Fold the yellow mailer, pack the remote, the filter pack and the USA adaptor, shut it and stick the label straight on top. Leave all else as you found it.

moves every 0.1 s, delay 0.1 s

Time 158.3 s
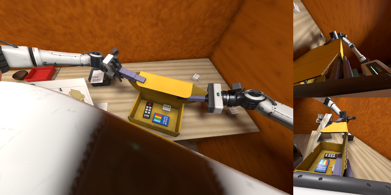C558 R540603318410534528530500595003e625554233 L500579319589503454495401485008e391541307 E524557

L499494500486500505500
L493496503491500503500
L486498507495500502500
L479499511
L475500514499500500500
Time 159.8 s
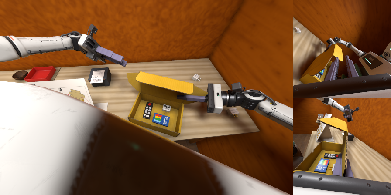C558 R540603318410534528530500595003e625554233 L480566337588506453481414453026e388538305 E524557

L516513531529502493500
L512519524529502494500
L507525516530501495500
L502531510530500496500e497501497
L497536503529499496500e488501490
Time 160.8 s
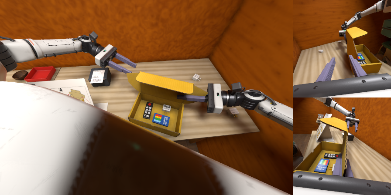C558 R540603318410534528530500595003e625554233 L484592350589533470469498405054e392542308 E524557

hold
hold
L496500493
L492500486
L493500482
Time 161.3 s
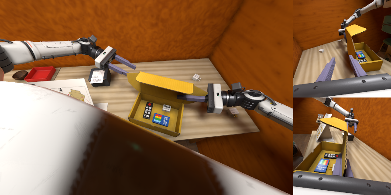C558 R540603318410534528530500596003e625554233 L483593349590534471469500405054e390542306 E524557

L499500480
L505500479500500500500
L509500479
L513499480
L516500482
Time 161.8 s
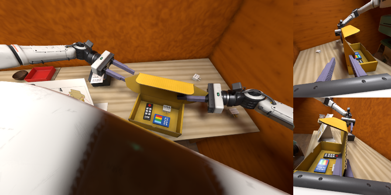C558 R540603318410534526528500596003e625554234 L483593339590535472470500405054e385540300 E524557

L519500486
L521500490
L524500492
L526500493
L526499492
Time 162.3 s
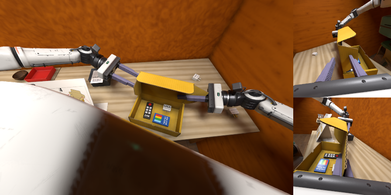C558 R541603318410534528530500595003e625554233 L493593332589535471470500405054e385541301 E524557

L526499493500499500478e509501510
L522500494e508499509
L517500496500500500460
L511500498500500500460
L506500501500499500474
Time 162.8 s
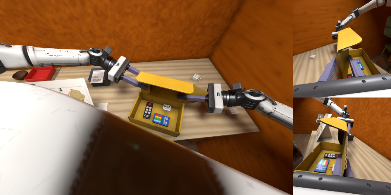C558 R540603319410534528530500595003e625554233 L505593328589534471469500405036e389541305 E524557

L502500502
hold
hold
L500500501500500500494
L500500501500500500494
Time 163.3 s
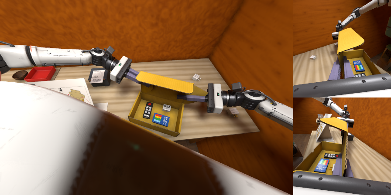C558 R540603319410534528530500595003e625554233 L507593329589534472470500405011e390542306 E524557

L500500501500499500495
L500500501500499500495
L500500501500499500495
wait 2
R500500499500500500540
R500500499500500500540
R500500500500499500540
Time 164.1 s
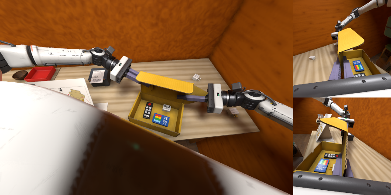C558 R540603318410534528530500595003e625554233 L507593328589534470468500405010e391542306 E524557

R500500500500499500540
R500499499501500500540
R500500500501500499535
hold
R500500501500500500500
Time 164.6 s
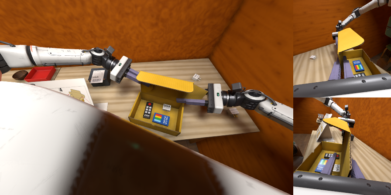C558 R540603318410534528530500596043e625554233 L507593329589534471470500405010e390542306 E524557

R501500500
hold
hold
hold
hold
